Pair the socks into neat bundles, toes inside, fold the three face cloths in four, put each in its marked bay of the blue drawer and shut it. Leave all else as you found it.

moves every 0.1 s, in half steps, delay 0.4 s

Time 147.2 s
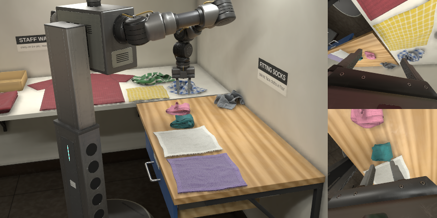C522 R520661703500600499600500498042e562559674 L438655811550582473548500588109e343583826

R504504501 L508502503 B529499448
R510506500500502503500 L513504502499502502500 B536498438
L512502500 B538498433
B538498433
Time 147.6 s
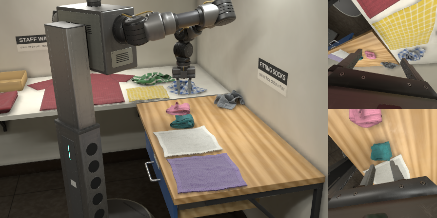C522 R523660700501600500600499493042e564559669 L446654812550582471552499586109e353583832

B535498439
B528499450
B519499466
R497498501 B509500484
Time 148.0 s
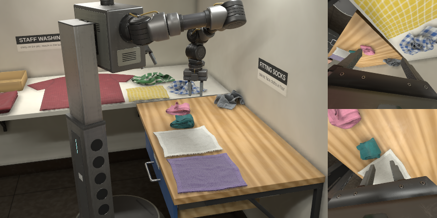C522 R538662689499600500596501473042e571560650 L484655814542582461567500574109e395583851

R495496503 L491498501
R493496502
hold
hold
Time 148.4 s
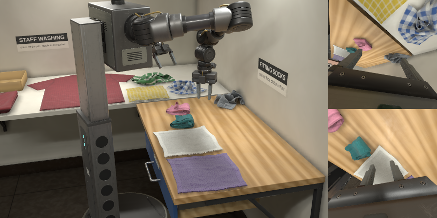C522 R545662682499600500593501463042e573560639 L505655811537582457575500566109e420583858

R504502499500498500500
hold
hold
hold
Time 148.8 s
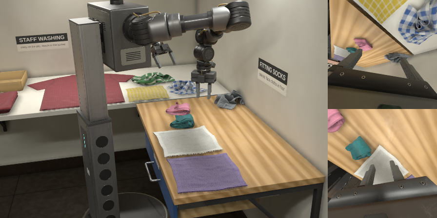C522 R544661682500600500593500464042e573560640 L503655811538582457575500566109e418583858

hold
hold
R502504501 L502504501
R500516500e500516500 L500516500e500516500
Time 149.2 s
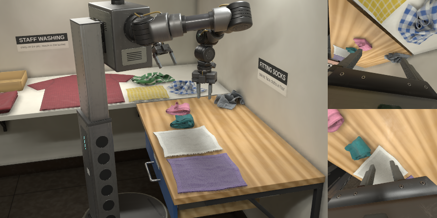C522 R544661682500600500593500464042e573560640 L503655811538582457575500566109e419583858

R498534499e500534500 L498532499e500534500
R498548499e500548500 L498548499e500548500
R500552500e500552500 L500554500e500552500
R502552501e500552500 L502554501e502550501
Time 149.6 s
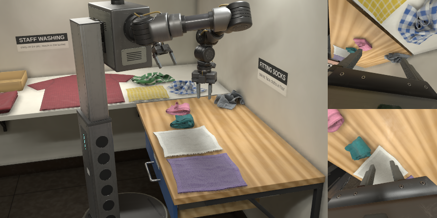C522 R544662682500600500593500464042e573561640 L503656811538582457575500566109e419584858

R501542498e499544497 L502542501e500546500
R501528498 L500526500e500532500
R498510499
hold
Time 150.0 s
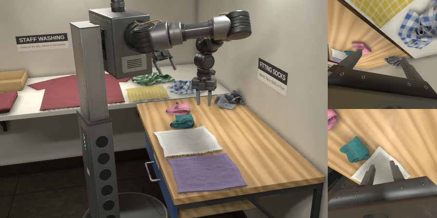C522 R544673682500600500593500464042e573571640 L503667811538582457575500566109e419594858

hold
hold
R504502506500504500500 L503502499502500501500
R510502514500510500500 L505502497504502501494
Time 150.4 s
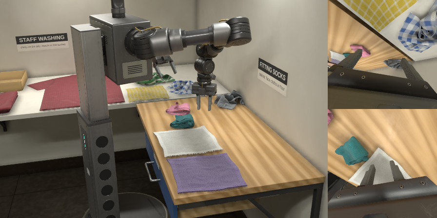C522 R544676682500600500593500464042e573574640 L503670811538582457575500566109e419598858

R517504526500522500500 L510502495505504504500
R524506537500530500500 L516502495509506505490
R529506545500534500500 L519502494510506508500
R529506545500534500500 L519504494510506508495
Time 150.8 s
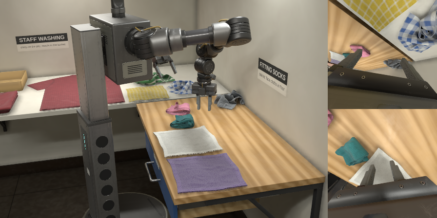C522 R545676683500600500592500461042e573575641 L503670811537583458575500566107e420598858

R529506545500536500500 L519504494510506508500
R528506545500536500500 L517504493511506506495
R529506545500534500500 L517502493511506506500
R529506545501534498497e500500534 L517502493511506506495
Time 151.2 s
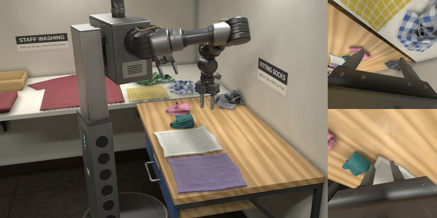C522 R550677692500600500581500442042e574575646 L507671810532587462578499563093e428598858

R528506543501534498497 L519502494510506508500
R528506545500536500500 L517504493510506508494
R528506545500534500500 L517504493510506508500
R529504545500534500500 L519502494511506506495
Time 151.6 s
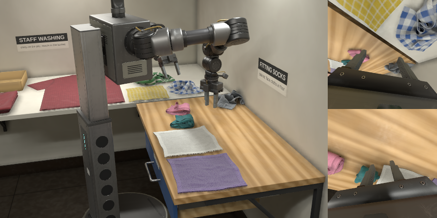C522 R556679701500600500565500424042e574577653 L510671809527590467581498559083e437597857

R530506543501534498500 L519502494509506505500
R529506545501536498500 L516502495511506506495
R528506545500534500500 L516502495510504508500
R528504545500534500500 L517502493510504508495
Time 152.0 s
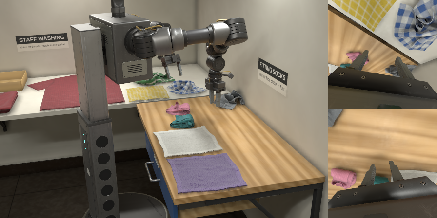C522 R562680710499600500544500410039e573578660 L514672807521594472583498556072e447596855

R528506543500534500500 L517502493510506508500
R528506545501536498497 L519502494511508506495e545482483
R529506545501536498500 L519502494511506506500e544478483
R529506545500534500500 L519502494511506506494e547476479
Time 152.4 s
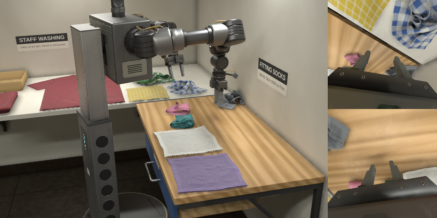C522 R567681719499600499521500402039e572581667 L518672806516596478585498553062e455595852

R529506545500534500500 L517502493508506507500e545478479
R528506545501534498500 L517502493508506507495e545478477
R528506545501536498500 L517502493511506506500e545480477
R529504545500534500500 L519500494511506506495e544480474
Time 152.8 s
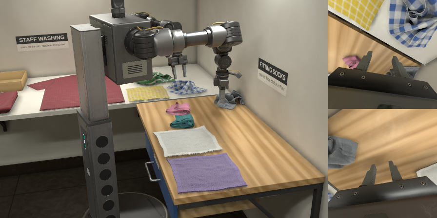C522 R574682729499600499493499400036e570584675 L522673805510598485588498548051e465592848

R528508543500534500500 L517502493511506506500e542480474
R529504545501534498497 L519500494511506506495e543474470
R528506545501536498500 L518502495510506508500e541478471
R528506543501534498500 L516502495508506507500e540480467
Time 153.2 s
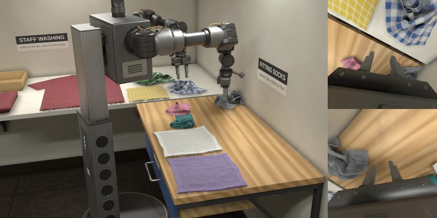C522 R579684737499600499472499404036e567588684 L525674804506599491590499544041e474588843

R521504532500524500500 L514500496507504504500e529482476
R514500521500516500500 L509500497506502502500e521486482
R503502509 Le509492492
L500498500502500501497
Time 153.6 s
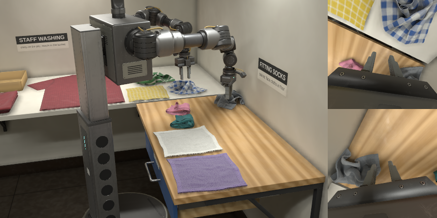C522 R585685746500600500449500414033e561592695 L529674802501600498591500540036e482583837

R500500500501500498500
hold
hold
hold
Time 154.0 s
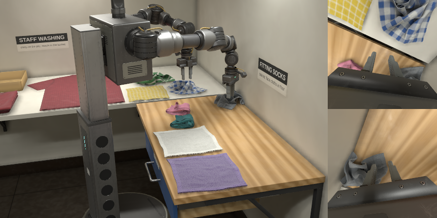C522 R587685749499600500443499418033e558594700 L530674802500600500592500540034e485581835

hold
R501504503
R503510505
R503524509500498500500
R506532513
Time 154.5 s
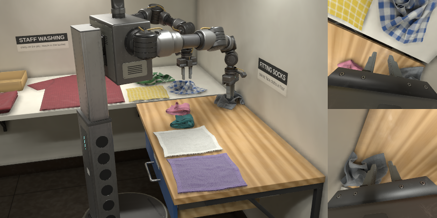C522 R587685749500600500443500418033e558594700 L530674802500600500592500540033e485581835

R506538515500496500500
R505540510
R504540508500496500500
R503540505
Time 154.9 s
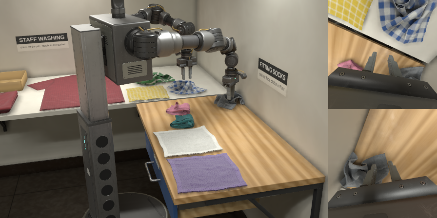C522 R588689751500600500444500417033e555598704 L530674802500600500592500540033e485581835

R501540504
R499540502
R500530500
R503520499e499510497
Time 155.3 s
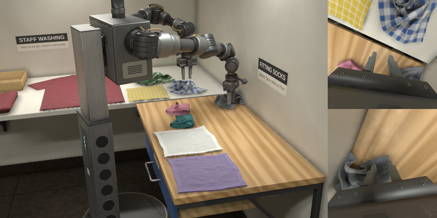C522 R588697753500600500446500416033e547607711 L530674802500600500592500540033e485581835

Re504500495
hold
R500510500
L502502501
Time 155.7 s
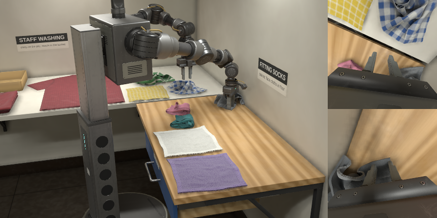C522 R588703753500600500446500416033e543612712 L530674802500600500592500540033e485581835

hold
hold
R500510500500500500495
R503510503500500500490
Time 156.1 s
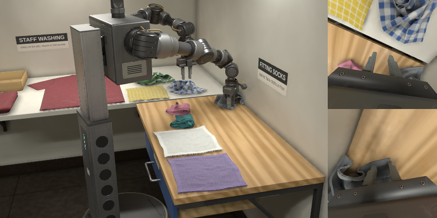C522 R588703753500600500446500416033e544611712 L530674802500600500592500540033e485581835

R503508505e498502499
R501508504499500502493e508488494
Re509490492
hold
hold
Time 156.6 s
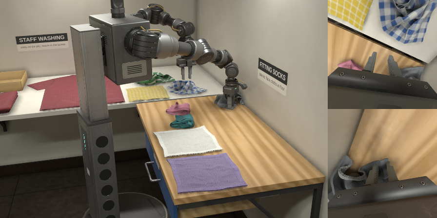C522 R589703754500600500446500416023e543612712 L530674802500600500592500540033e485581835

R498508499500500500492
R498508499500500500492
hold
hold
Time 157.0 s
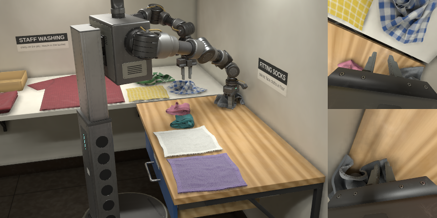C522 R589703754500600500446500416016e545610712 L530674802500600500592500540033e485581835

hold
hold
hold
hold
hold
